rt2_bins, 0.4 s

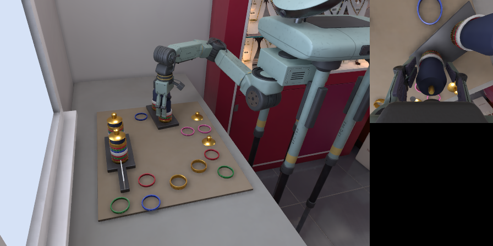R 625 -123 82, 0 0 -100, -55 -84 0, 69. Base. Camera 811 860 691, -23 -79 -56, -97 25 4

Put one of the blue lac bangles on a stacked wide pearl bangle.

0 133 125 177 128 128 128 108 128 128 128
